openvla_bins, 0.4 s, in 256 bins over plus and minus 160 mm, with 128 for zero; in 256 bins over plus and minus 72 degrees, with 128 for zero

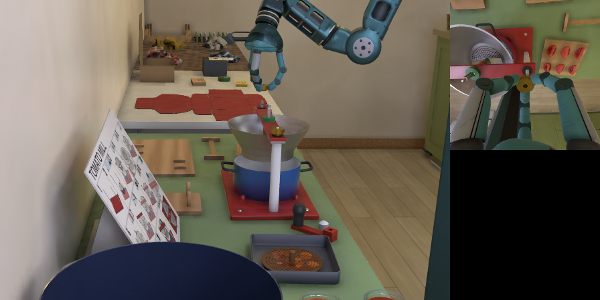R 99 -173 1694, -2 96 29, 47 -25 85, 24, tips 0 -19 152, 18 10 152, -18 11 152. Base. Camera 1356, 2 -96 -30

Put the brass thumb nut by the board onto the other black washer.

128 140 135 129 108 122 16 128 128 128 128 129 128 128 128 128 128 128 128
